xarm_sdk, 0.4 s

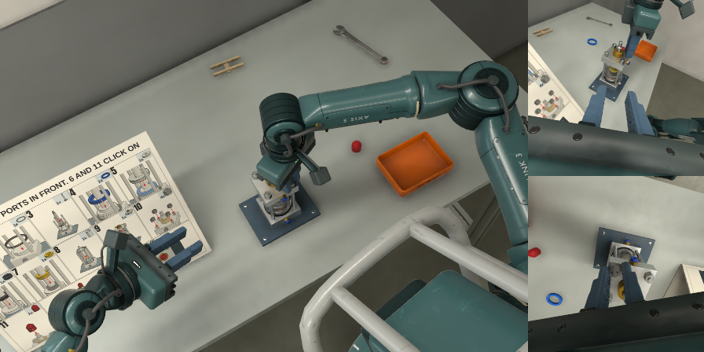R 466 -35 152, 1 0 -100, -44 90 0, 18. L 422 180 223, 30 -83 -47, -94 -34 0, 28. Base. Camera 43 138 1019, 46 -14 -88, -47 -88 -11
right.set_servo_cartesian([466.0, -34.5, 152.5, 179.9, 0.4, -153.9])
right.set_gripper_position(141)
left.set_servo_cartesian([422.0, 180.0, 223.3, 179.9, -61.8, -69.9])
left.set_gripper_position(219)
base.move(0.0, 0.0, 0.0)

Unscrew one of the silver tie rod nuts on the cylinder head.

right.set_servo_cartesian([465.5, -35.5, 165.7, 179.9, 0.4, -166.9])
left.set_servo_cartesian([422.1, 179.9, 223.3, 179.9, -61.8, -69.9])
